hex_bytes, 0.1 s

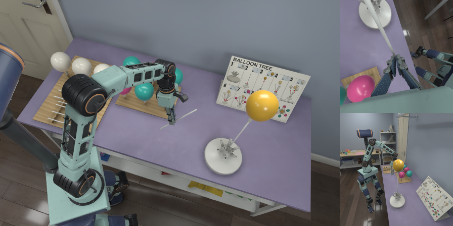R 59 974 508, 16 94 -29, -36 -22 -91, 5. Base. Camera 1225, 4 87 49, 100 -5 0

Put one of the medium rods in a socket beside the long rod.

92A7AA8367E28A6818FFC800800800
